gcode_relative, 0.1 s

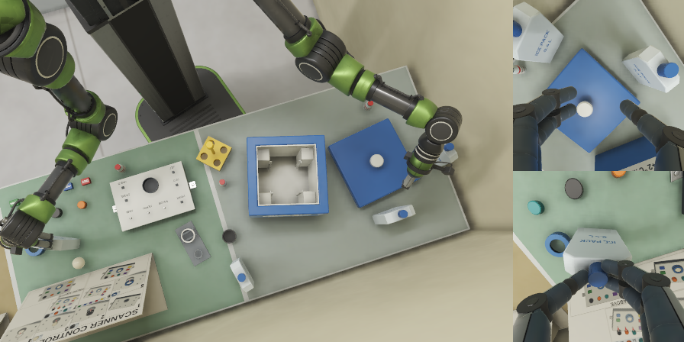R 288 -595 162, 15 -9 -98, 54 84 0, 14, tips 0 -19 145, 12 12 146, -12 13 146. L 735 422 214, 15 8 -98, 47 -88 0, 51, tips 0 35 145, 12 -34 146, -12 -34 146. Base. Camera 612 -54 1350, -12 9 -99, 57 82 1

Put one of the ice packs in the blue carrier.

T1 G91 G1 X-0.3 Y1.2 Z10.0 A0.0 B0.0 C0.0 S0.0
T2 G91 G1 X0.0 Y0.0 Z0.0 A0.0 B0.0 C0.0 S52.3
